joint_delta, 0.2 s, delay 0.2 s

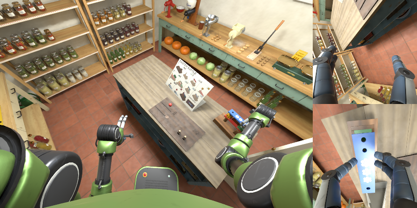R joints 43 19 81 -8 -62 -167, 485 -616 190, 0 3 -100, -57 82 2, 38, tips 0 -26 145, 12 29 146, -12 29 146. L joints 0 -29 140 0 -107 0, 370 220 271, 69 0 -72, -72 0 -69, 126, tips 0 75 145, 12 -74 147, -12 -74 147. Torso joints 815. Base. Camera 102 2 987, 54 3 -84, 6 -100 0

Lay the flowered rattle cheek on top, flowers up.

R501500490500510500485t500518494i500483495m500484495 Li500500500m500500500
